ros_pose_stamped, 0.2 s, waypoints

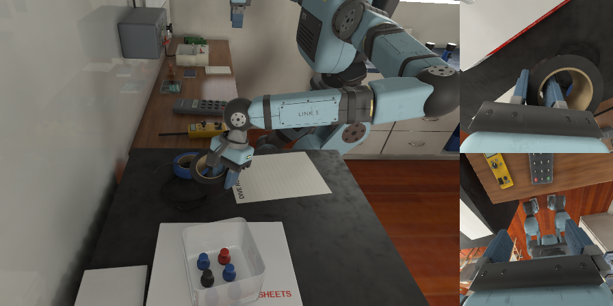R 431 36 345, 0 0 -100, 0 -100 0, 94. L 493 689 118, 17 17 -97, 76 -65 2, 28. Camera 533 1217 604, -7 -79 -61, -100 5 5
right_pose: {position: {x: 0.4310, y: 0.0355, z: 0.3450}, orientation: {x: -1.000, y: 0.000, z: 0.000, w: 0.000}}
right_gripper: {position: 0.0940}
left_pose: {position: {x: 0.4934, y: 0.6885, z: 0.1181}, orientation: {x: -0.901, y: -0.415, z: -0.114, w: 0.042}}
left_gripper: {position: 0.0281}

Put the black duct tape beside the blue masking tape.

right_pose: {position: {x: 0.4313, y: 0.0353, z: 0.3449}, orientation: {x: -1.000, y: 0.000, z: 0.000, w: 0.000}}
left_pose: {position: {x: 0.5371, y: 0.6678, z: 0.1223}, orientation: {x: -0.875, y: -0.476, z: -0.082, w: 0.030}}
left_gripper: {position: 0.0000}
